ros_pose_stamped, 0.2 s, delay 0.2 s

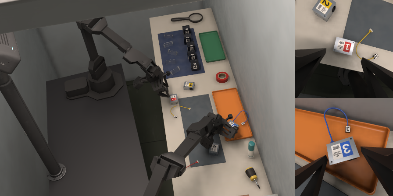R 581 3 25, 56 31 -77, 48 -88 0, 63. L 359 261 78, 35 -5 -94, -12 -99 1, 66. Camera 203 -1044 1449, 3 68 -73, 97 -19 -14
right_pose: {position: {x: 0.5809, y: 0.0033, z: 0.0252}, orientation: {x: -0.911, y: -0.234, z: -0.328, w: 0.086}}
right_gripper: {position: 0.0628}
left_pose: {position: {x: 0.3589, y: 0.2609, z: 0.0776}, orientation: {x: 0.982, y: -0.057, z: 0.178, w: 0.013}}
left_gripper: {position: 0.0659}

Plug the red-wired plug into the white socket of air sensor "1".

right_pose: {position: {x: 0.5779, y: 0.0006, z: 0.0227}, orientation: {x: -0.913, y: -0.235, z: -0.322, w: 0.083}}
left_pose: {position: {x: 0.3591, y: 0.2609, z: 0.0737}, orientation: {x: 0.982, y: -0.057, z: 0.178, w: 0.014}}
